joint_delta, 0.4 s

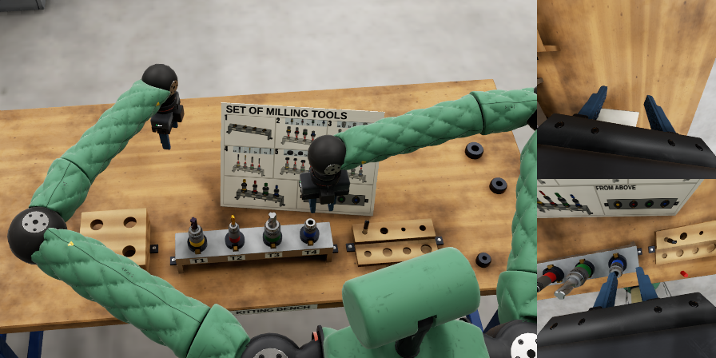R joints 108 21 -95 123 -76 82 96, 524 96 994, 0 0 -100, 8 -100 0, 34. L joints 110 61 -111 95 -81 85 108, 803 477 952, 0 0 -100, 97 -23 0, 65. Torso joints 566. Base. Camera -387 272 2426, 57 -3 -82, -5 -100 0

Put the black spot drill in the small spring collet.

R479602464553456494450500 L500500500499500500499500 B500500500
